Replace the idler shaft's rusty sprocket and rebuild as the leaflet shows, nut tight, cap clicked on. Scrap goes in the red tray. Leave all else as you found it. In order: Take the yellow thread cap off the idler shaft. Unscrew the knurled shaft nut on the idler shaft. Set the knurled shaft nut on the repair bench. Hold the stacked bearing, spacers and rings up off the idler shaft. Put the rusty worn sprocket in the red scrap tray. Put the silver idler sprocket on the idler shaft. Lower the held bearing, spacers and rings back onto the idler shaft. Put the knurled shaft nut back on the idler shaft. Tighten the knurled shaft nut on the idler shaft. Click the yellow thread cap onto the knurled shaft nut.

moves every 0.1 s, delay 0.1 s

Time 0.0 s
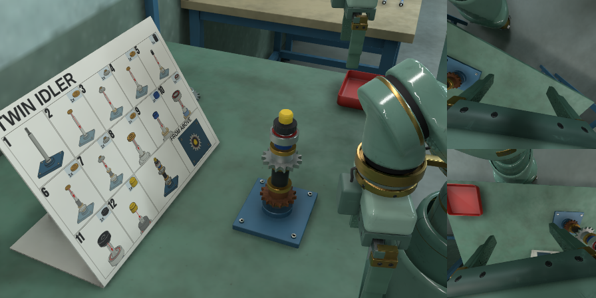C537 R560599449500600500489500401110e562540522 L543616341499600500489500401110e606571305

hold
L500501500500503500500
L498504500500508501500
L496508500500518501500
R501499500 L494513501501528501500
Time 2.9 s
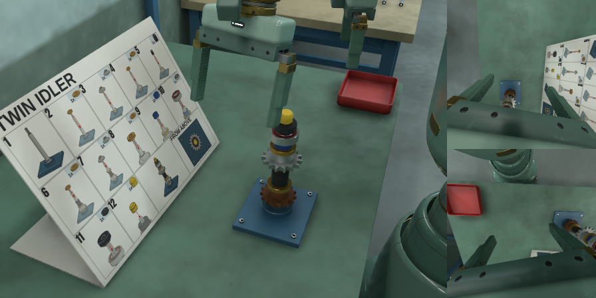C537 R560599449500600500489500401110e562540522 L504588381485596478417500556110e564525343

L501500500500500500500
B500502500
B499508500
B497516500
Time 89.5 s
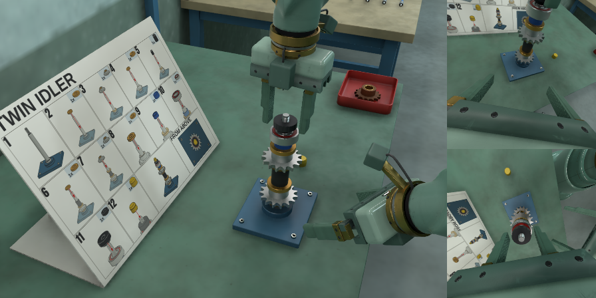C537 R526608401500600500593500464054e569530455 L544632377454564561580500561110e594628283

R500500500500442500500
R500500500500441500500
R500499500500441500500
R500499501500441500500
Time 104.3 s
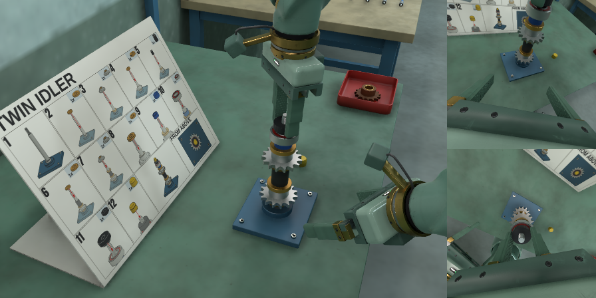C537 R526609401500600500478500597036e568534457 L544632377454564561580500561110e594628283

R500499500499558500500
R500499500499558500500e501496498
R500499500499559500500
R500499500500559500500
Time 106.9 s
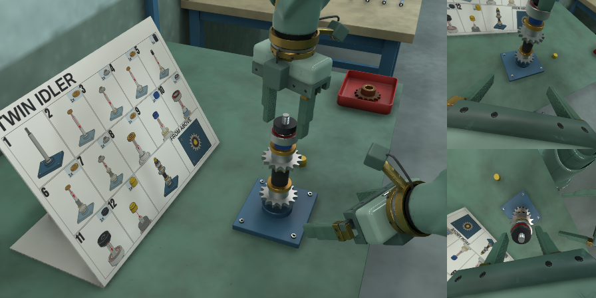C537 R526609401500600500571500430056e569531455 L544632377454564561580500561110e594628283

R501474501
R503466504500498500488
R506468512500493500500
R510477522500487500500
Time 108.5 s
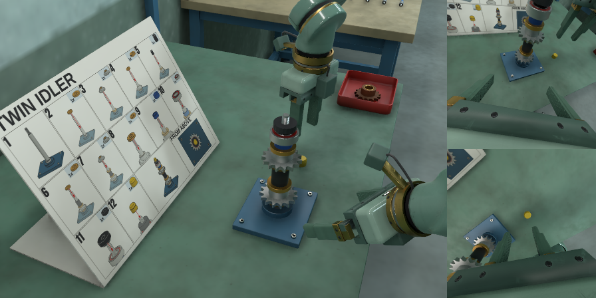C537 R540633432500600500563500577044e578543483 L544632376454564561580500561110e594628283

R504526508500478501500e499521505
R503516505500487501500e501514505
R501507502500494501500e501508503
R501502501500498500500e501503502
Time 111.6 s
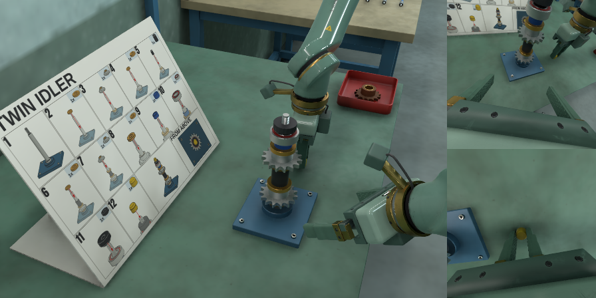C537 R542654436501600500530500595021e576558486 L544632377454564561580500561110e594628283

R500493500
R500485500500499501500
R500474498500493500500
R499465494501485500500
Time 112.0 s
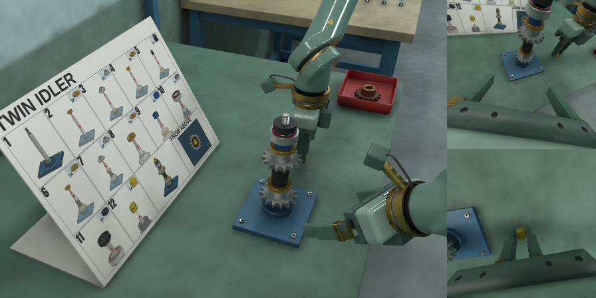C537 R541648436500600499526501597021e578554486 L544632377454564561580500561110e594628283

R496456490501475500500
R494451487500466500500
R494450486500460499500
R494451485500458499500
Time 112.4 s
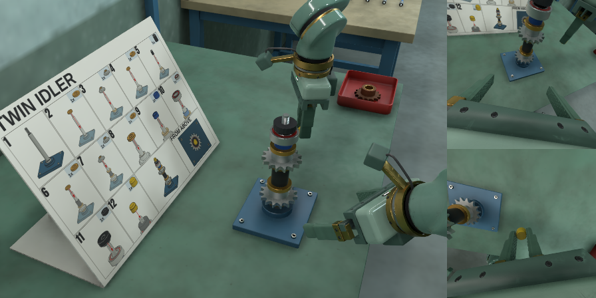C537 R539630432499600500486500599021e579545485 L544632377454564561580500561110e594628283

R493452483500458500500
R493454482500458500500
R492455481500457500500
R491457479500456499500
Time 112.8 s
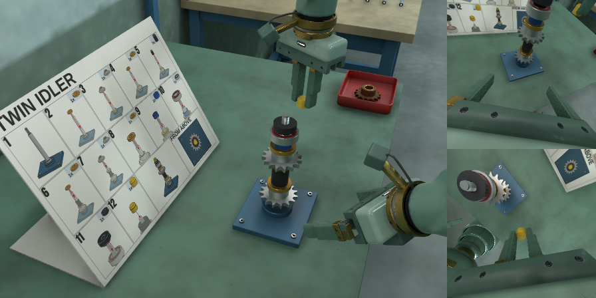C537 R536610424500600500430500571021e579534480 L544632377454564561580500561110e594628283

R490461476500456499500
R488466473500456500500
R486477469500459501500
R485489467500465501500
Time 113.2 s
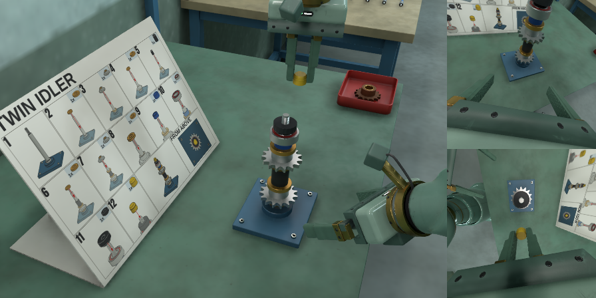C537 R531594413500600500401500513021e578526470 L544632377454564561579500561110e594628283

R487505469500474500500
R490516475499484500500
R494518486499492500500
R498515495
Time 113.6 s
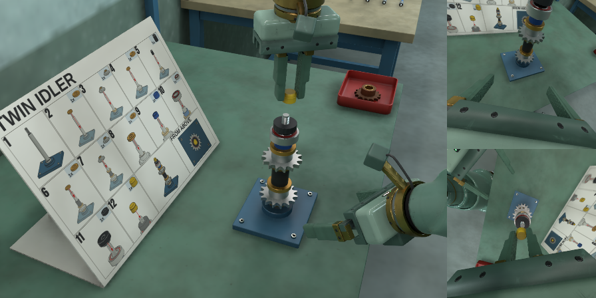C537 R526597401501600500402501479021e571528458 L544632376454564561579500561110e594628283

R500508499
R500503500500500501500
hold
hold
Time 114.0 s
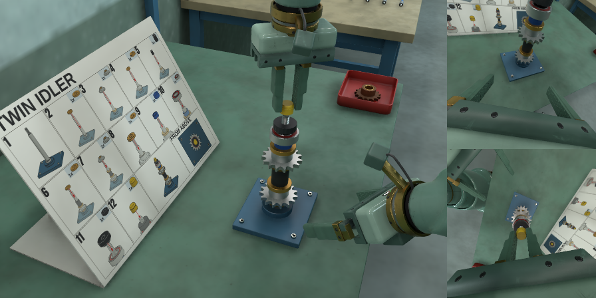C537 R526600400500600500403500478021e570530457 L544632377454564561580500561110e594628283

R501500502e502497501
R502501502
hold
R501501501
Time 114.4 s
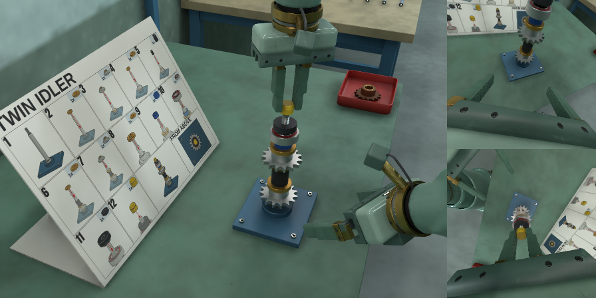C537 R526600401500600500403500478021e570530457 L544632377454564561580500561110e594628283

R500503501
R500506500
R501506500
R501505500
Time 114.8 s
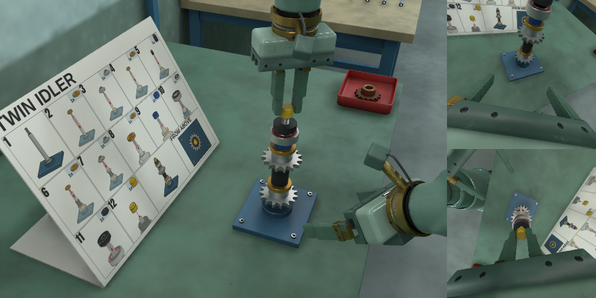C537 R526602401500600500403500478021e570531457 L544632377454564561580500561110e594628283

R500503500
hold
R501500500
hold
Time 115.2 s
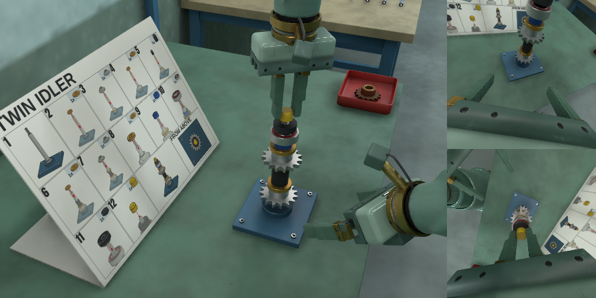C537 R526603401500600500403500478021e569531457 L544632377454564561580500561110e594628283

hold
R500502500
R500504501
R501505501
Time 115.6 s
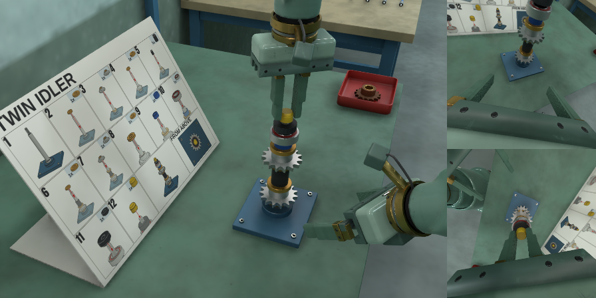C537 R526604401500600500403500478021e569532457 L544632376454564561580500561110e594628283

R501507501
hold
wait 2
R501504501
R501502501
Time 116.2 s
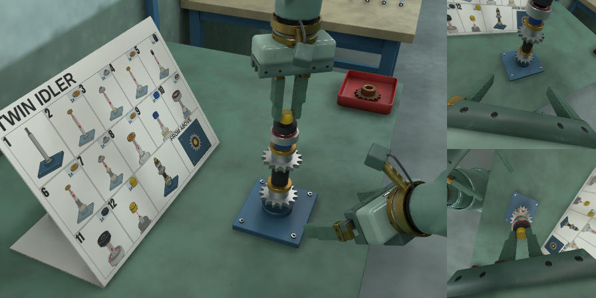C537 R526604401499600500403499478021e569532457 L544632376454564561580500561110e594628283

R501500501
R501498501
hold
hold
R501497501500500500523
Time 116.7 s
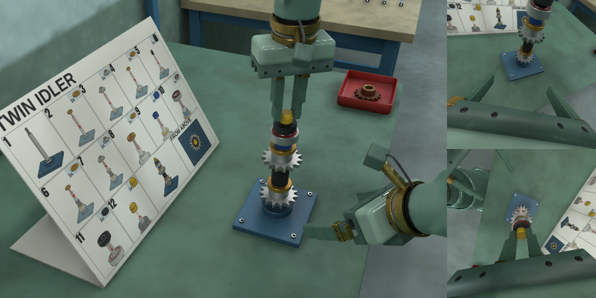C537 R526604401500600500403500478021e569532457 L543632376454564561580500561110e594628283

hold
R501498501
hold
R500497500
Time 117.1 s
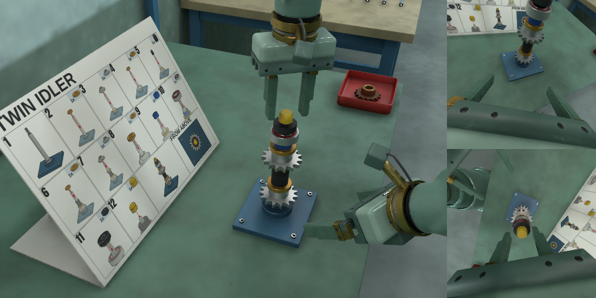C537 R526603401500600500403500478044e569532457 L544632377454564561580500561110e594628283

R501491500
R501483500
R500475500
R503472503
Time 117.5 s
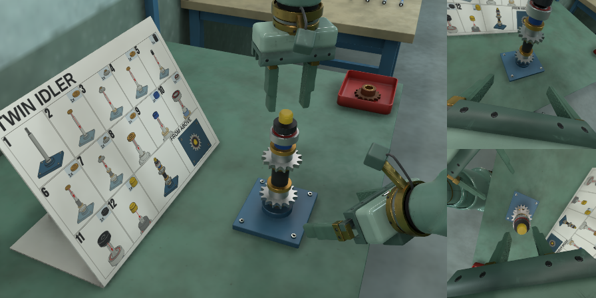C537 R526598401500600500403500478044e570530457 L544632377454564561580500561110e594628283

R508475509
R514479518500500500540
R521481527500500500540
R525484532500500500540
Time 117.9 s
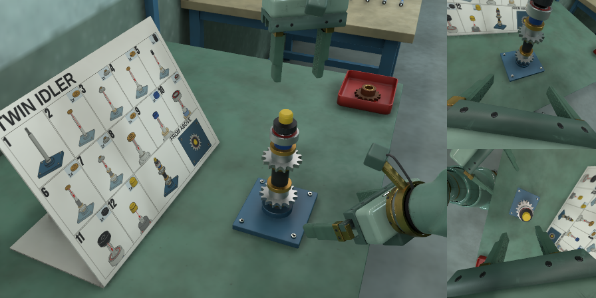C537 R530588407500600500403500478071e575524461 L544632376454564561580500561110e594628283

R525487533500500500526
R521490527
R514494518
R508497510
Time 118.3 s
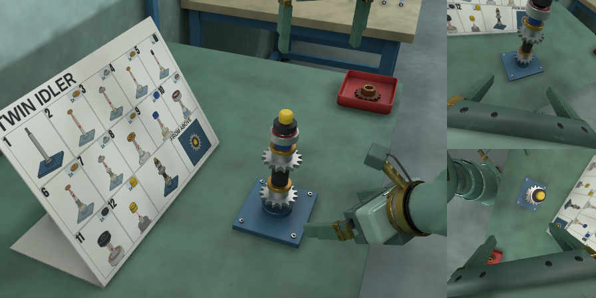C537 R540583420499600499403499478110e585520475 L544632377454564561580500561110e594628283

hold
hold
hold
hold
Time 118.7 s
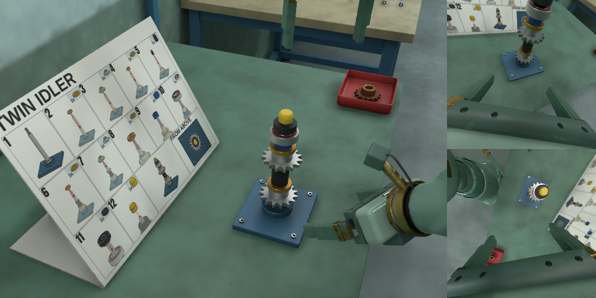C537 R541582421499600500403499478110e587520478 L544632377454564561580500561110e594628283

hold
hold
hold
hold
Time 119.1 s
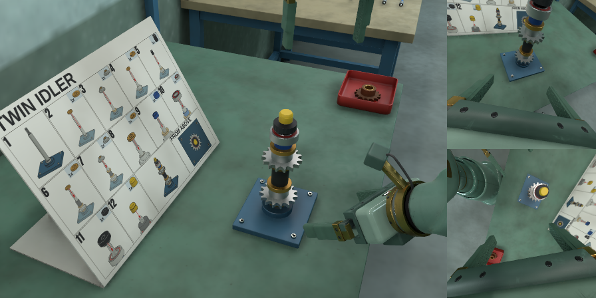C537 R541582421500600500403500478110e587520478 L544632377454564561580500561110e594628283

hold
hold
hold
hold
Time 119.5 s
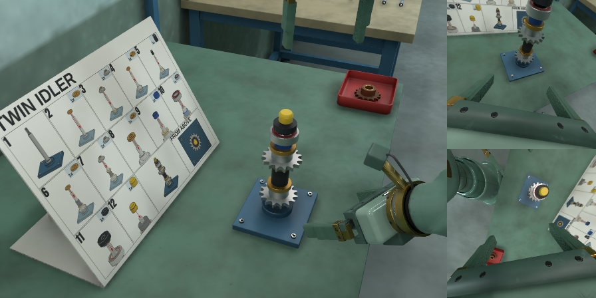C537 R541582421500600500403500478110e587520478 L544632377454564561580500561110e594628283

done
